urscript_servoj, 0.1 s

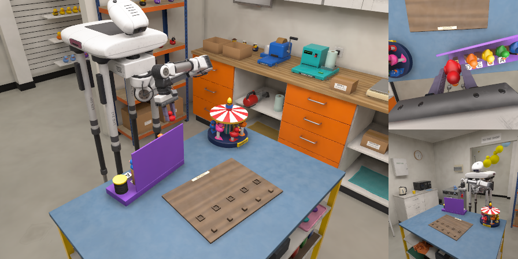R joints -58 109 58 133 -113 -98 -88, 560 -74 1138, 22 3 -98, 11 -99 0, 36. Torso joints 672. Base. Camera 1568 -889 1846, -62 60 -52, 70 72 0
servoj([-1.0124, 1.8998, 1.0202, 2.3289, -1.9687, -1.7069, -1.5330])
rq_move(171)
set_torso([0.672])
set_base([0.000, 0.000, 0.0000])

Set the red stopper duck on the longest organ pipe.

servoj([-1.0130, 1.8573, 1.0962, 2.3982, -1.9059, -1.6587, -1.5770])
rq_move(185)
set_base([0.000, 0.000, 0.0001])
